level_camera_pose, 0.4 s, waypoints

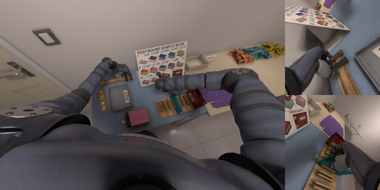R 236 630 331, 17 98 -4, 95 -16 25, 16, tips 15 31 124, 24 62 125, 6 63 125, -10 40 66, -21 39 60. L -153 686 549, -6 98 17, -96 -1 -28, 20, tips 15 -22 125, 15 -72 125, 6 -43 74, -10 -40 66, -22 -39 59. Base. Head 13 63. Camera 735, 0 89 45, 100 0 0
R559657333517598496595484525016t500500500i500500500m500500500r500500500l500500500 L462671387494598517404499472020t500500500i500500500m500500500r500500500l500500500 B500500500 E500500

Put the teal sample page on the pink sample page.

R559657332517598496595484525016m501500500l501500499 L461673389495599517404500472021m499500500r500499499
